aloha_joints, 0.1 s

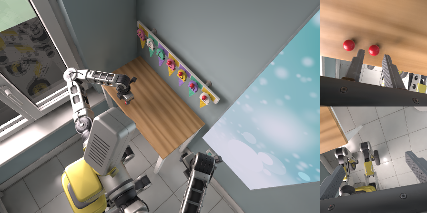R joints -11 141 46 94 145 -105 39, 330 -233 287, 0 0 -100, 0 -100 0, 110. L joints 108 82 -90 129 104 -102 56, 309 316 46, 0 0 -100, 12 -99 0, 33. Torso joints 158. Base. Camera 98 -226 1178, 29 32 -90, 84 -54 8
[1.886, 1.430, -1.576, 2.252, 1.807, -1.779, 0.970, 0.30, -0.191, 2.467, 0.808, 1.643, 2.523, -1.829, 0.682, 1.00, 0.158, 0.000, 0.000, 0.000]

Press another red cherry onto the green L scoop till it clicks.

[1.879, 1.432, -1.580, 2.254, 1.798, -1.771, 0.968, 0.30, -0.191, 2.468, 0.808, 1.643, 2.523, -1.829, 0.682, 1.00, 0.158, 0.000, 0.000, 0.000]
